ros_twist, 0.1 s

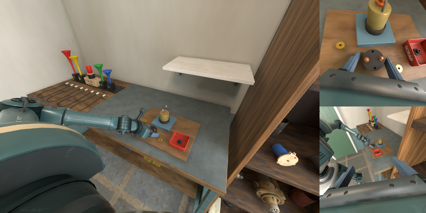R 384 -227 356, 13 89 -43, 99 -11 7, 110. L 463 340 28, 68 -17 -71, -24 -97 1, 72. Base. Head 34 36. Camera 102 48 537, 67 45 -59, 55 -83 0

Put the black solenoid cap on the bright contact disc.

right_twist: {linear: {x: 0.000, y: 0.000, z: 0.000}, angular: {x: 0.00, y: 0.00, z: 0.00}}
right_gripper: {position: 0.110}
left_twist: {linear: {x: 0.000, y: 0.000, z: 0.000}, angular: {x: 0.00, y: 0.00, z: 0.00}}
left_gripper: {position: 0.032}
cmd_vel: {linear: {x: 0.000, y: 0.000}, angular: {z: 0.00}}
head: {pan: 0.00, tilt: 0.00}
